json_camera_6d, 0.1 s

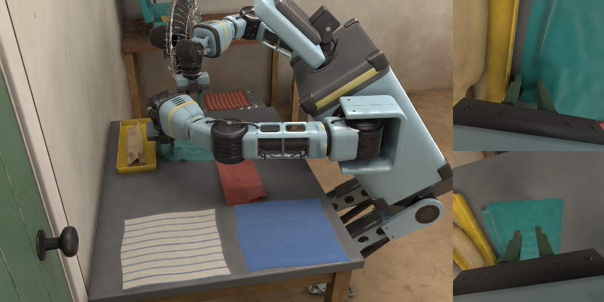R -114 -158 1558, 3 85 53, 99 -12 12, 27. L -204 0 1477, -3 69 72, 99 -6 9, 28. Base. Camera 1554, -2 -85 -53
{"right": {"position": [-0.114, -0.158, 1.558], "rotation": [-0.165, -0.521, 0.837, 0.986, -0.117, 0.122], "gripper": 0.027}, "left": {"position": [-0.204, 0.000, 1.477], "rotation": [-0.104, -0.719, 0.687, 0.994, -0.056, 0.092], "gripper": 0.028}, "base": [0.000, 0.000, 0.000]}

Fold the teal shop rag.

{"right": {"position": [-0.114, -0.158, 1.558], "rotation": [-0.165, -0.521, 0.837, 0.986, -0.117, 0.122], "gripper": 0.027}, "left": {"position": [-0.202, 0.002, 1.478], "rotation": [-0.104, -0.719, 0.687, 0.994, -0.056, 0.092], "gripper": 0.032}, "base": [0.000, 0.000, 0.000]}
